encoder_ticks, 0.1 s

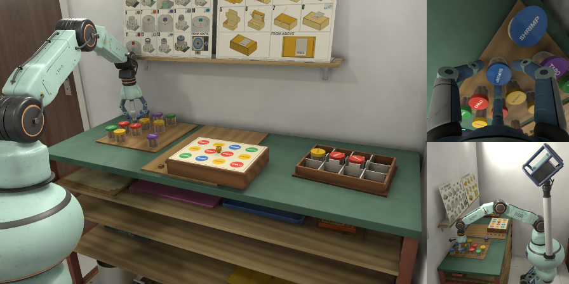R joints -14 50 62 -3 57 99, 628 160 52, 7 1 -100, 12 -99 0, 55, tips 0 -36 146, 31 18 147, -31 18 147. Torso joints 280. Base. Camera -572 -868 535, 82 44 -37, 45 -89 -5
1887,2614,2752,2017,2700,3171,55,0,-36,146,31,18,147,-31,18,147,280,0,0,2048

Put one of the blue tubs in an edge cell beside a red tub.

1886,2613,2752,2017,2700,3171,46,0,-32,146,26,15,147,-26,15,147,280,0,0,2048
